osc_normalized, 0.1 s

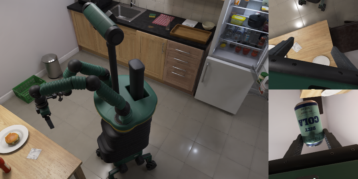R 579 -352 361, 79 -58 -17, 59 81 -1, 58. L 527 88 472, 0 0 -100, 0 100 0, 110. Base. Camera 371 1028 1513, -31 -64 -70, -90 44 -1

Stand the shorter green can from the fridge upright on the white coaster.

[-0.001, 0.003, 0.002, 0.000, 0.000, 0.000, 0.13, -0.001, 0.004, 0.000, 0.000, 0.000, 0.000, -1.00, 0.063, 0.032, 0.034]
